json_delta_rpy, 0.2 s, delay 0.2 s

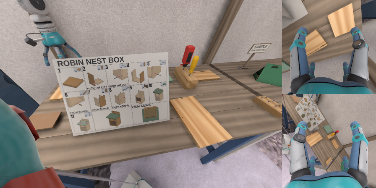R 398 -326 1435, 27 85 -46, 94 -34 -6, 126, tips 0 -73 123, 72 0 123, 0 72 123, -72 0 123. L 307 640 1046, 0 0 -100, -92 40 0, 126, tips 0 73 123, 73 0 123, 0 -73 123, -73 0 123. Base. Head 35 42. Camera 144 48 1244, 61 43 -67, 57 -82 0

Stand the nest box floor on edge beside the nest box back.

{"left": {"position": {"x": -6.3, "y": 11.5, "z": -14.0}, "rotation": {"roll": 0.0, "pitch": -0.2, "yaw": 8.7}}}
